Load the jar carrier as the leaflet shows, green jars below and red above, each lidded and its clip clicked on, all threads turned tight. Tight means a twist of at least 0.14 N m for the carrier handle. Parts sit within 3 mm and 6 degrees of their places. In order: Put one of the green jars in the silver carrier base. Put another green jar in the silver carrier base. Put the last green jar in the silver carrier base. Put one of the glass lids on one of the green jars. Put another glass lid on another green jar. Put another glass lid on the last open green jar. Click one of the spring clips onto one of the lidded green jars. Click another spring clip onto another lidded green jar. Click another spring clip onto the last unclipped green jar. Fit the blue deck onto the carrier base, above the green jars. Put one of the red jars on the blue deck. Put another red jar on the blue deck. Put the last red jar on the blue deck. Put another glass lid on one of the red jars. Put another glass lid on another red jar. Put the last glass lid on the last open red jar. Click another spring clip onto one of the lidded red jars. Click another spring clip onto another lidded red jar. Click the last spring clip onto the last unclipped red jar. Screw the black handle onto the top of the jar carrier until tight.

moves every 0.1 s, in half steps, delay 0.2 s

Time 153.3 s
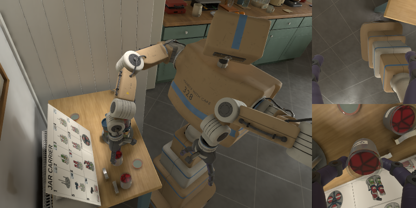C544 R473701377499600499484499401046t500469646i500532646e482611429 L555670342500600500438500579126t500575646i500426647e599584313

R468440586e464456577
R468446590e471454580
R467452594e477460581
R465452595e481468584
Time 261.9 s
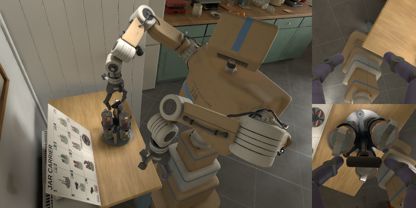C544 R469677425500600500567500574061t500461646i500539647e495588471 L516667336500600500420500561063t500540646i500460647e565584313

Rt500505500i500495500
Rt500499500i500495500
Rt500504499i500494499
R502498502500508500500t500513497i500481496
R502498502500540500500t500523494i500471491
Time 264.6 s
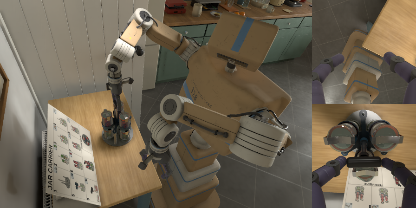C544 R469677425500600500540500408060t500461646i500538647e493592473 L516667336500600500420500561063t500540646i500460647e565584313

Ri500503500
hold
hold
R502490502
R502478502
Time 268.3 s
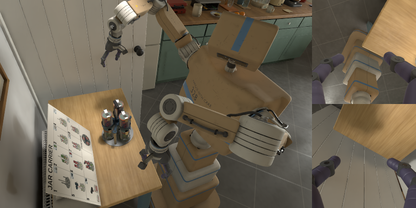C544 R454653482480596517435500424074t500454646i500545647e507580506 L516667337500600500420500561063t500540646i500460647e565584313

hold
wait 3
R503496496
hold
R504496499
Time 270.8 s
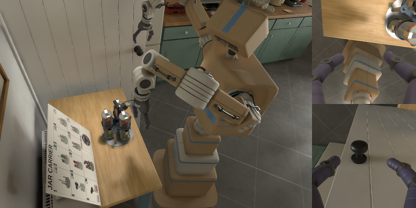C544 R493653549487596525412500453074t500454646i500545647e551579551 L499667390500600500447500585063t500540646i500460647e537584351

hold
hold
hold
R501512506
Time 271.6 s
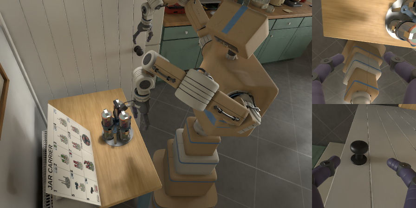C544 R492659552487596524412500453074t500454646i500545647e550583554 L500667390500600500447500585063t500540646i500460647e537584351

R497554526
R496550522
R497544518
R498538512500502502500
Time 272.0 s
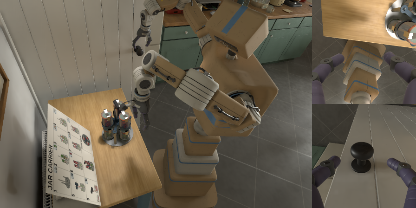C544 R491672559488596524412501453074t500454646i500545647e549590558 L500667390500600500447500585063t500540646i500460647e537584351

R500534510
R499526506
R501520506
R500510502
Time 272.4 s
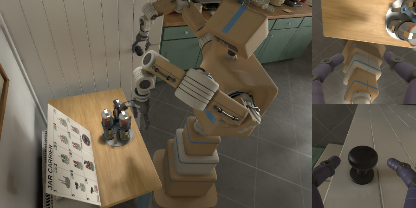C544 R491679561488596524411500454074t500454646i500545647e547595560 L500667390500600500447500585063t500540646i500460647e537584351

R502506500
hold
hold
hold
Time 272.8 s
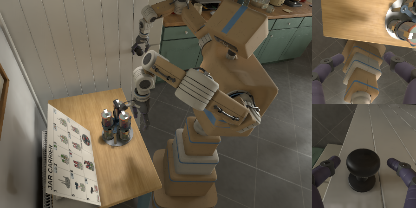C544 R490682562487596524411500454074t500454646i500545647e547596561 L500667390500600500447500585063t500540646i500460647e537584351

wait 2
R502496500
R504496501
R504496499
hold
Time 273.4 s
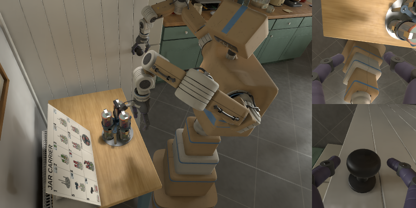C544 R490682562487596524411500454074t500454646i500545647e547596561 L500667390500600500447500585063t500540646i500460647e537584351

hold
Rt500505500i500495500
hold
Rt500505500i500495500
Rt500505500i500495500
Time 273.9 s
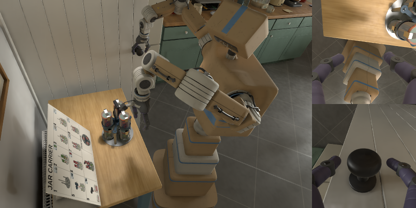C544 R490682562487596524411500454068t500458646i500542647e547596561 L500667390500600500447500585063t500540646i500460647e537584351

Rt500505500i500495500
Rt500505500i500495500
Rt500505500i500495500
Rt500505500i500495500
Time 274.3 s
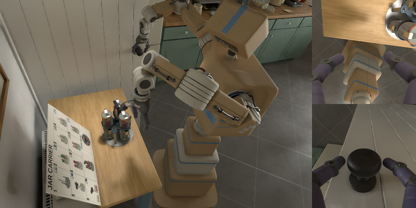C544 R490682562487596524411500454057t500463646i500537647e547596561 L500667390500600500447500585063t500540646i500460647e537584351

Rt500505500i500495500
Rt500505500i500495500
Rt500501500i500499500
Rt500506499i500490498
Rt500512497i500481495
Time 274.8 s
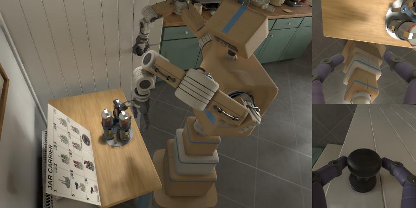C544 R490682562487596524411500454045t500469646i500531647e547596561 L500667390500600500447500585063t500540646i500460647e537584351

Rt500517495i500474492
R503496496
R505496493t500518495i500474492
R508496487500502500500
R509494481
R512494476500504500500
R513496472500504500500
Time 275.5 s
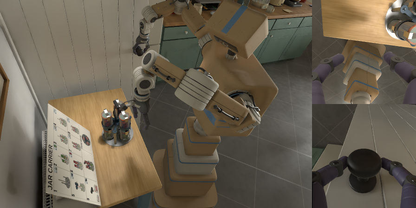C544 R491682560488596524411500455044t500470646i500531646e547596561 L500667390500600500447500585063t500540646i500460647e537584351

R514496468500504500500
R514494466500506500500
R514496466500506498500
R514496466500506498500
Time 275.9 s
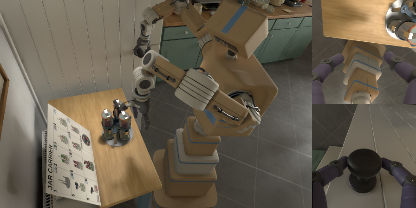C544 R493682554488596525409500458044t500470646i500531646e546595559 L500667390500600500447500585063t500540646i500460647e537584351

R514494470500504500500
R513496474500504500500
R510496477500504500500
R510494479
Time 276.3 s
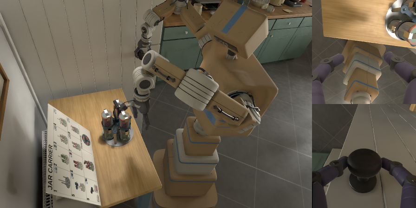C544 R495682549489596525408500461044t500470646i500531646e544594557 L500667390500600500447500585063t500540646i500460647e537584351

R509494485500502500500
R506496489
R505496493
hold
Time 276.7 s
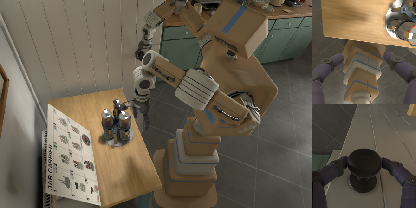C544 R496682545490596526407500463044t500470646i500531646e543594556 L500667390500600500447500585063t500540646i500460647e537584351

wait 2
Rt500508498i500486497
Rt500499500i500499500
Rt500498500i500502500
Rt500496500i500504500
R502496498t500489500i500509500
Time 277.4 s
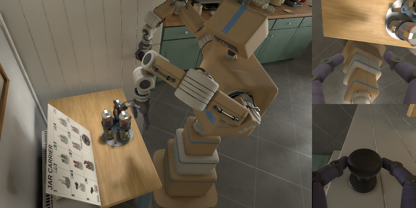C544 R497682545490596526407500463047t500469646i500533647e543594556 L500667390500600500447500585063t500540646i500460647e537584351

Rt500485500i500515499
Ri500511500
Rt500494500i500506500
Ri500501500
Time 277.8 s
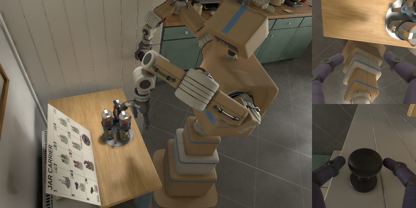C544 R497682545490596526407500463074t500455646i500545646e543594556 L500667390500600500447500585063t500540646i500460647e537584351

hold
R503492496
R505482495
R506470489
R509462485498502500500
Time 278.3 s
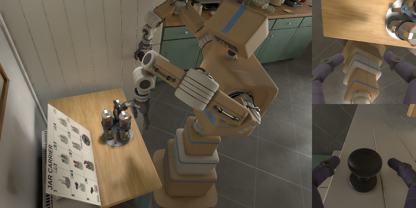C544 R497681544490596526407500463076t500453646i500546647e543593556 L500667390500600500447500585063t500540646i500460647e537584351

R511456482496502497500e507474485
R512448476496500497500e510462477
R516446468494500497500e512464480
R519448463491500496500e513468484
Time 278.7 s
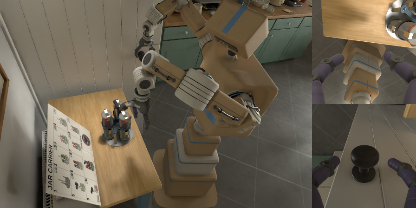C544 R498672541491597524407500464076t500453646i500546647e546587553 L500667390500600500447500585063t500540646i500460647e537584352

R519454463489500494500e515468482
R519460463487500494500e515472484
R518468467487500496500e512484492
R515476472491500496500
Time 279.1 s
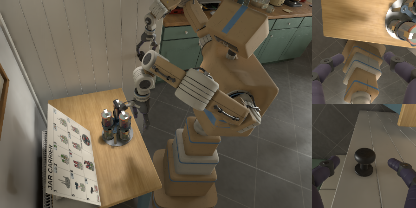C544 R502662533494599516407500464076t500453646i500546647e550580551 L500667390500600500447500585063t500540646i500460647e537584351

R511484482492500497500
R506492491
hold
hold
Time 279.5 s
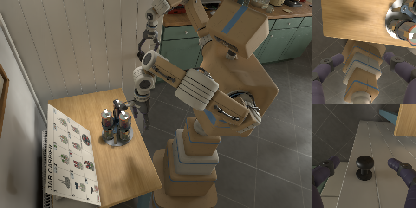C544 R504659529496599511407500464076t500453646i500546647e552579551 L500667390500600500447500585063t500540646i500460647e537584352

hold
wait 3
R502500498
hold
hold
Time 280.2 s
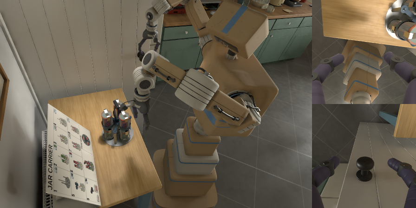C544 R504659529496599510407500464076t500453646i500546647e551579551 L500667390500600500447500585063t500540646i500460647e537584351

R504496499
hold
hold
hold
hold
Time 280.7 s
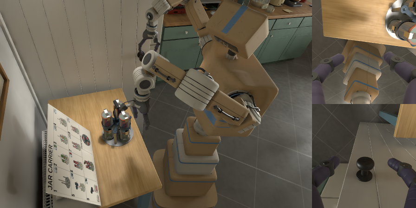C544 R504659529496599510407500464076t500453646i500546647e552579551 L500667390500600500447500585063t500540646i500460647e537584351

hold
hold
hold
hold
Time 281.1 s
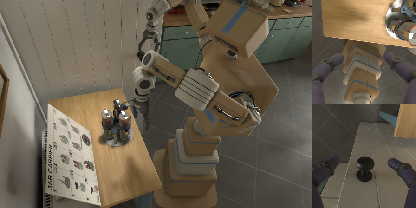C544 R504659529496599510407500464076t500453646i500546647e552579551 L500667390500600500447500585063t500540646i500460647e537584351

hold
hold
hold
hold
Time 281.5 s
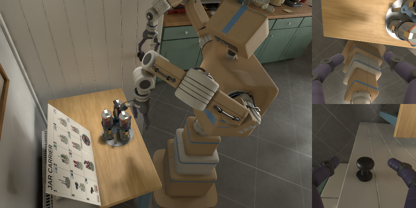C544 R504659529496599510407500464076t500453646i500546647e552579551 L500667390500600500447500585063t500540646i500460647e537584351

done
